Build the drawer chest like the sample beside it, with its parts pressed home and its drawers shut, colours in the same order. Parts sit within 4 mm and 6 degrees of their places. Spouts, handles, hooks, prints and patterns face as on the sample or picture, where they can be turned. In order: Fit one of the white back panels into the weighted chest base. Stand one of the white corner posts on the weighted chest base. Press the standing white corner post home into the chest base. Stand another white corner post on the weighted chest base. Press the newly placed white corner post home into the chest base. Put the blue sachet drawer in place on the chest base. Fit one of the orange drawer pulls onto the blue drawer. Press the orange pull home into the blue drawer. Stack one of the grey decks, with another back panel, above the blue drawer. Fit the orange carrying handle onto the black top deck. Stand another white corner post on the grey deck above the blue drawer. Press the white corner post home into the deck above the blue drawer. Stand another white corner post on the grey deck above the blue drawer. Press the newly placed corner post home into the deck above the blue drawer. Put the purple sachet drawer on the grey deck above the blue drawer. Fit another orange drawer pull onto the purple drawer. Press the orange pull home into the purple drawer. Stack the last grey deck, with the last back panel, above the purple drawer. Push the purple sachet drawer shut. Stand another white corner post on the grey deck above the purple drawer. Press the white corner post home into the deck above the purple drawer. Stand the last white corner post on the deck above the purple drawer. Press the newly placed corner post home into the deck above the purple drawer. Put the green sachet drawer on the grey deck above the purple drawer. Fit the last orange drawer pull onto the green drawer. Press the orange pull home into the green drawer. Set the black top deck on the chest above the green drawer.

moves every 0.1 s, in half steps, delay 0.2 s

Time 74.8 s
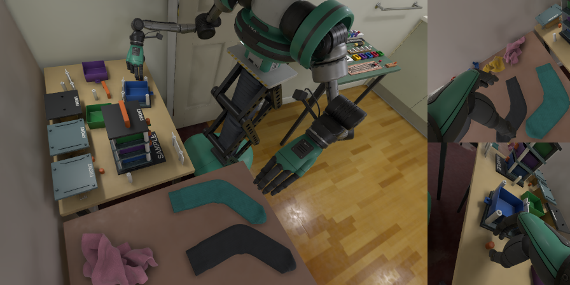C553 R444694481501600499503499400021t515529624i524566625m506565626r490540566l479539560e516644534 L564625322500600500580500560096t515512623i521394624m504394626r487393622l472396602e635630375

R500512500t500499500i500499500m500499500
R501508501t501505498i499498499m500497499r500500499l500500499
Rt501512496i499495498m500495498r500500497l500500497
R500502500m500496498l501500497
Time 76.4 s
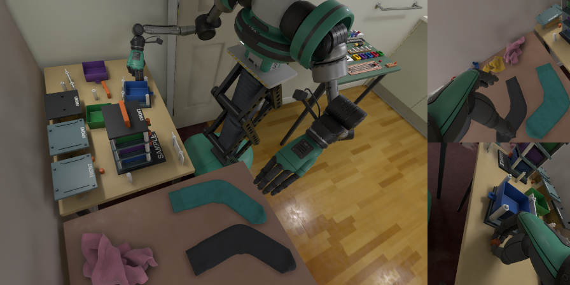C553 R444697481501600499503499400008t515535624i524559625m506558624r490540557l479540552e517644534 L564625322500600500580500560096t515512623i521394624m504394626r487393622l472396602e635630375

R506418492500496500500r500501499l500501499
R520416475500488500500
R537426460500480500500e489498494
R562450452501476499500r499502499
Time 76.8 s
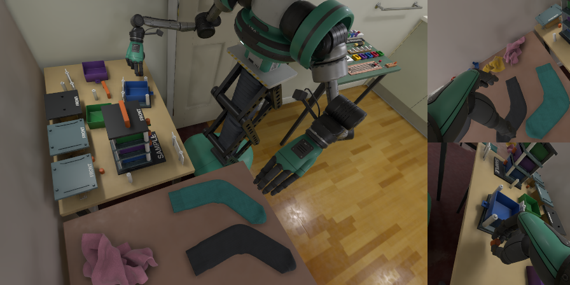C553 R445683480500600499505499400008t515535624i524558625m506558624r490541557l478541551e515642536 L564625322500600500580500560096t515512623i521394624m504394626r487393622l472396602e635630375

R578476448500476497500
R569504439499478499500
R545524432500478500500
R518540436500482500500
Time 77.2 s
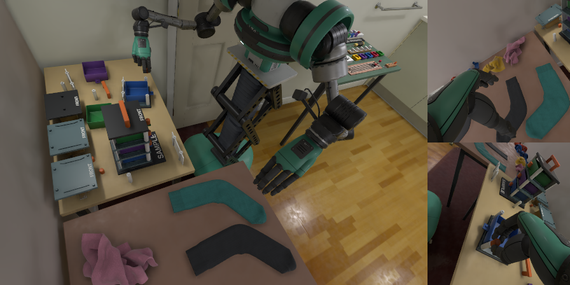C553 R458673469501600500522500402008t515535624i524558625m506558624r490543556l478542551e517644535 L564625322500600500580500560096t515512623i521394624m504394626r487393622l472396602e635630375

R497548449499486499500
R490548470499492499500
R496542490
R500526500
